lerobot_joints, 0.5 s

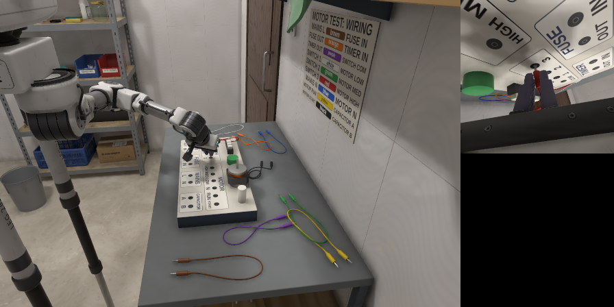R joints -90 82 103 130 -39 -98 -104, 613 271 79, 22 57 -79, -90 43 5, 10. Torso joints 674. Base. Camera 583 -718 636, 10 86 -50, 99 -12 -1
{"j1.pos": -90.3, "j2.pos": 81.5, "j3.pos": 103.4, "j4.pos": 130.1, "j5.pos": -39.2, "j6.pos": -98.3, "j7.pos": -103.6, "grip.pos": 9, "t1.pos": 674.1, "forward.pos": 0.0, "left.pos": 0.0, "turn_left.pos": 0.0}

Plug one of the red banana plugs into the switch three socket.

{"j1.pos": -90.1, "j2.pos": 80.8, "j3.pos": 106.2, "j4.pos": 128.8, "j5.pos": -37.3, "j6.pos": -96.4, "j7.pos": -104.5, "grip.pos": 0, "t1.pos": 673.4, "forward.pos": -0.1, "left.pos": 0.3, "turn_left.pos": 0.0}
